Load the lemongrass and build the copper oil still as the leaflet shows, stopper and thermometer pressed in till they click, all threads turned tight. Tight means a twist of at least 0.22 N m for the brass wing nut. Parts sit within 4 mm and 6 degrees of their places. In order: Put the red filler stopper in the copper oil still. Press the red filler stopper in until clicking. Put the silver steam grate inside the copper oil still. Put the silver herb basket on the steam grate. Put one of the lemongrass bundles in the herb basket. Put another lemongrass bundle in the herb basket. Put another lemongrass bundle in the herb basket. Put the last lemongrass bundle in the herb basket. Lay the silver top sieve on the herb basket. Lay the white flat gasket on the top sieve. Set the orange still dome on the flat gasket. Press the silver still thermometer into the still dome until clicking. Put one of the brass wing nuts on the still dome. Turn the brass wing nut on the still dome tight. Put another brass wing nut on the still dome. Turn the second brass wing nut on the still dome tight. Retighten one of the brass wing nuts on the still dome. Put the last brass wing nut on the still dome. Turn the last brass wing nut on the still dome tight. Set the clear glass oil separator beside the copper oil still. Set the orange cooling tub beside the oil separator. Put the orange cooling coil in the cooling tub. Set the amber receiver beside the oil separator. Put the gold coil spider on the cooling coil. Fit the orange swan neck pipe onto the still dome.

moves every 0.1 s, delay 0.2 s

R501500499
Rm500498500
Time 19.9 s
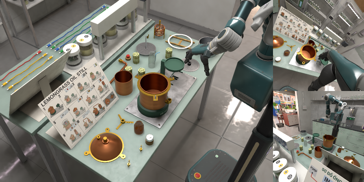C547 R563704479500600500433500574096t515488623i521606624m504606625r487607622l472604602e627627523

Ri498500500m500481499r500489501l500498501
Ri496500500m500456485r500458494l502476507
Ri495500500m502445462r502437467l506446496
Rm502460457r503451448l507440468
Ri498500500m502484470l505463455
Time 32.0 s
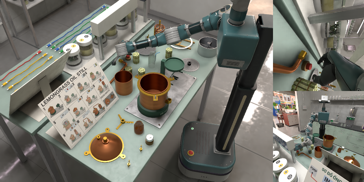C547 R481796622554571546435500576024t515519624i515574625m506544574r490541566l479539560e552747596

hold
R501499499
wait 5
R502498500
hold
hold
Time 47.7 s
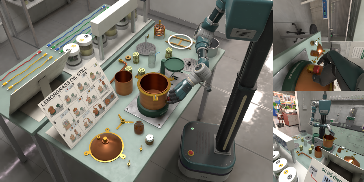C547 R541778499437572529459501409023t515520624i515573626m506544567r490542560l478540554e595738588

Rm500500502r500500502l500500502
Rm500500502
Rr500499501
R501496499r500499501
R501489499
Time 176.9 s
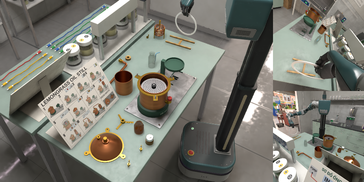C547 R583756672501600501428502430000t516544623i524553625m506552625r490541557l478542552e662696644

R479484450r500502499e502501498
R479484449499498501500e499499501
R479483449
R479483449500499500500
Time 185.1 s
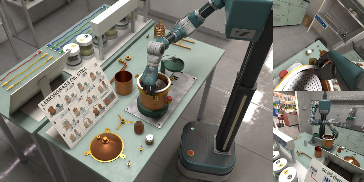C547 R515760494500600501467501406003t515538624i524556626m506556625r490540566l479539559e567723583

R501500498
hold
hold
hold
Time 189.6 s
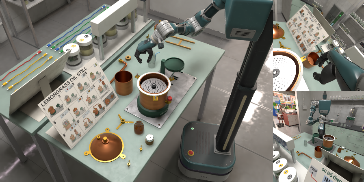C547 R506748544501600500401501512025t515527624i524567626m506567625r490540566l479539559e583731597

R498498511500509500500
R500499505501505500500
hold
hold
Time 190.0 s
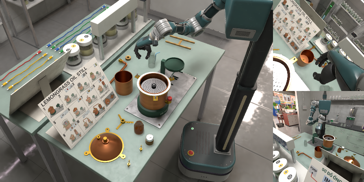C547 R505747550501600500405501530025t515527624i524567626m506567625r490540566l479539559e583731596

hold
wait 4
B500502501
B501508504
B503516508
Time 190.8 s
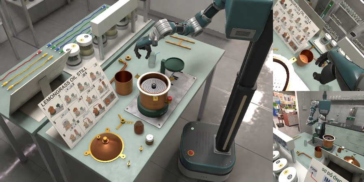C547 R505747550501600501405501531025t515527624i524567626m506567625r490540566l479539559e583731596

R500500496 B505525513
B506533517
B507540521
B508546524
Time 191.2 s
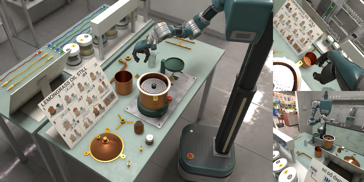C547 R502747540501600501404501528025t515527624i524567626m506567625r490540566l479539559e579731589

B509552527
B510557529
B511561531
B511563533
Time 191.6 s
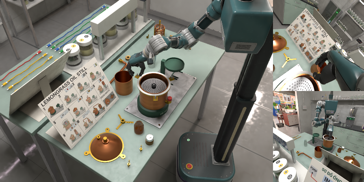C547 R494747511501600501402501521025t515527624i524567626m506567625r490540566l479539559e569731567

B511565534
B511566535
B511566534
R501499499 B510564534
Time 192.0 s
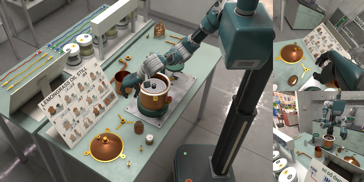C547 R488747472501600501401501511025t515527624i524567626m506567625r490540566l479539559e557731536

B510561532
B510558530
B509553527
B508547525
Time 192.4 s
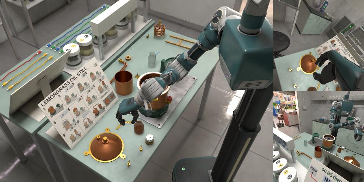C547 R485747432501600501400501502025t515527624i524567626m506567625r490540566l479539559e548731503

B507541522
B506534518
B505526513
B504517509
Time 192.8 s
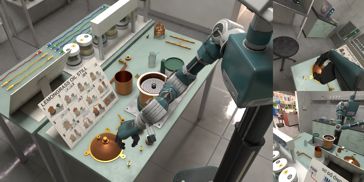C547 R486747401501600501400501494025t515527624i524567626m506567625r490540566l479539559e542731473

B502509505
hold
hold
hold
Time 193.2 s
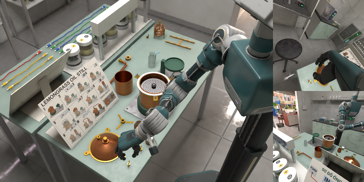C547 R487747394501600502400501492025t515527624i524567626m506567625r490540566l479539559e541731467

hold
hold
hold
hold
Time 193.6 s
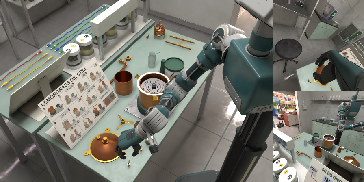C547 R487747395501600501400501492025t515527624i524567626m506567625r490540566l479539559e541731467

hold
R499502504500503500500
R497505508500507500500
R495507512500510500500
R493508514500511501500
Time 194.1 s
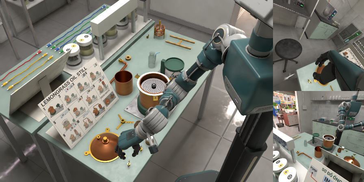C547 R486748396501600501400501495025t515527624i524567626m506567625r490540566l479539559e542732467

R491510517501514501500
R489512520501518500500
R488514521500519500500
R488514522500519501500
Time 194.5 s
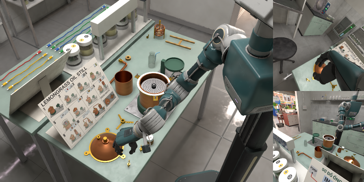C547 R482752403500600501401500514025t515527624i524567626m506567625r490540566l479539559e544733468

R487514522500519501500
R487513522500520501500
R488513522501520500500e499499498
R488514522501519500500e497499498
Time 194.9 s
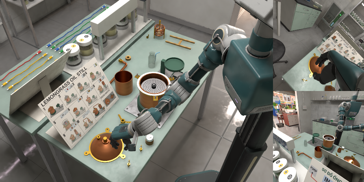C547 R477757411500600501407500538025t515527624i524567626m506567625r490540566l479539559e546734467

R487514521500519501500e498499497
R487513521500519501500
R488513520501519501500
R488513520501519500500
